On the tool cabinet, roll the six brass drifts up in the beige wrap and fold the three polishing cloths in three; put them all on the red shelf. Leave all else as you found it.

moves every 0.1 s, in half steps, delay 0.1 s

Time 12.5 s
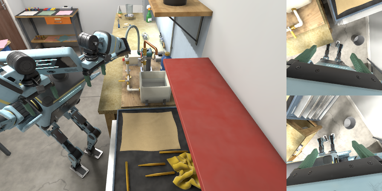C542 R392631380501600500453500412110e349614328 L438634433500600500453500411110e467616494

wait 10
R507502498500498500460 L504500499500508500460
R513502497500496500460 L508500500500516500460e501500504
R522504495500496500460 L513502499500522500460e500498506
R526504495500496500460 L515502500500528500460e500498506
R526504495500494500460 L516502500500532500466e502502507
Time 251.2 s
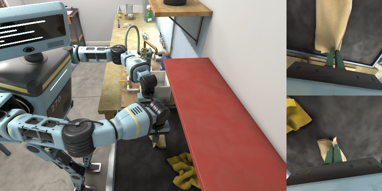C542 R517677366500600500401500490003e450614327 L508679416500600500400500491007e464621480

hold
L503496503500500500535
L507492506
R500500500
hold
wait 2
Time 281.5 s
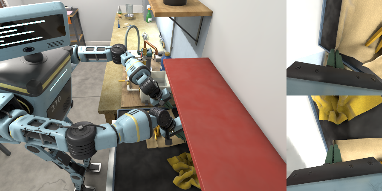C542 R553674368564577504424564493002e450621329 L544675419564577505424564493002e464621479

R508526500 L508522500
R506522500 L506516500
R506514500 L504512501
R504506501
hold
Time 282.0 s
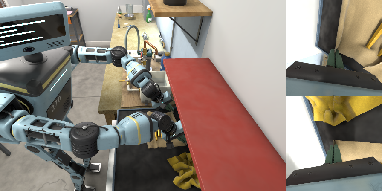C542 R555678368564576504424565493002e451624332 L545679420564577505424564493002e464624477

hold
R502506499499502502524 L504504501500500500524
R506510500 L508508502
L506508500
hold
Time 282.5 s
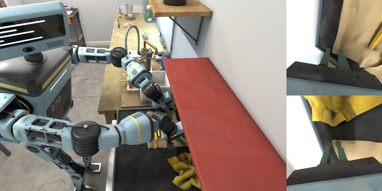C542 R556680368564577504423564493025e451625334 L546681420564577505424564493026e464624477

hold
R500500500
hold
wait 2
R491484502501500502500 L494482500499502504500
R482466504500498508500 L485466500497502510500
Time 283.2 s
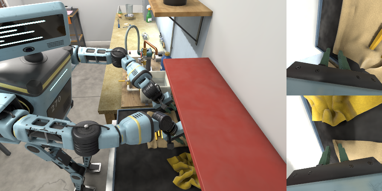C542 R556680368564577504423564493026e451624333 L546680420564577504423564493026e464624477

R472458505500498515500 L475462500498500514500
R458468510499500518500 L465472499499500518500
R451480512498500522500 L465480499500500525500
R446492515499500529500 L465490499499500529500
R442502516498500531500 L465498499498500531500e500490492
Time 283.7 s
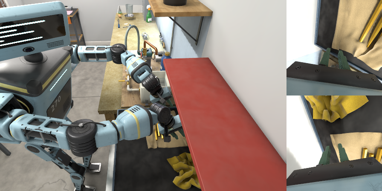C542 R545671370551586504414551492026e451617330 L538672419550587503413550493026e464619479

R442502518498498531500 L465500499499500529500e500490492
R448500515499500527500 L465500499500500525500
R455500513498500522500 L469502498498500522500
R466502510497500518500 L478500498497500518500
R478502506499500512500 L485500500499500512500
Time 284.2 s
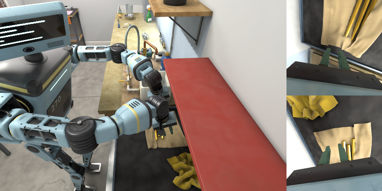C542 R531672374528596502404528491026e451615332 L529673419528596501404528492026e464618477

R489500503500500506500
R496500501 L498500499
hold
hold
L523522498502498501481
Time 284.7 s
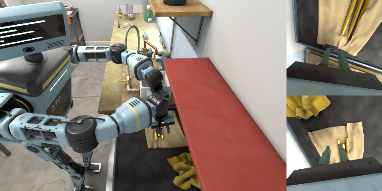C542 R529672375524597502403524491026e451615332 L528673419524597501403524492026e464618477

R500500500 L542540497
L532532496
L513510499
L501500502501500498500
hold
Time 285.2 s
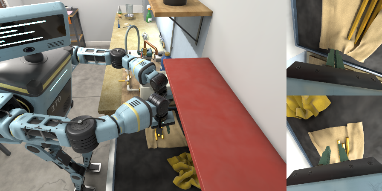C542 R529672375524597502403524491026e451615332 L534678419524597502403524491004e464622470

L500500500
hold
hold
hold
R500502500499500502493 L500502500
R498508499499500504500 L500504500
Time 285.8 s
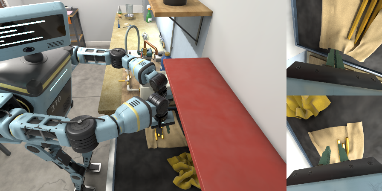C542 R529672375524597502403524491026e451615332 L534678419524597502403524491004e464622470

R498512501499500504500 L498506499
R498512499498500506500 L498506499
R498512499500500506500 L498506499
R498512499500500506500 L498506499
R496510499498500506500 L499506498
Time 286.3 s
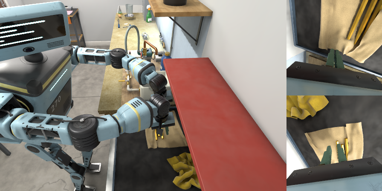C542 R529675375519598502402519491019e452617335 L533679418524597502403524491004e464623470

R498510499499500504500 L498506499
R498512499499500504500 L498506499
R498512499499500504500 L498506499
R498512501499500504500 L499506498
R498512501499500504500 L498506499
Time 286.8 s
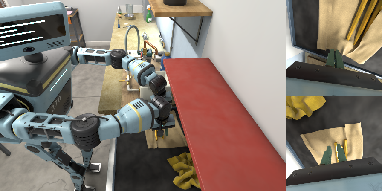C542 R528678375515599501402515491019e452619337 L533681418524597502403524491004e464623470

R498512499501500504500 L498506499
R498510499501500504500 L498504499
R498512499 L499506498
R500512500499500502500 L500506500
R500512500499500502500 L500506500
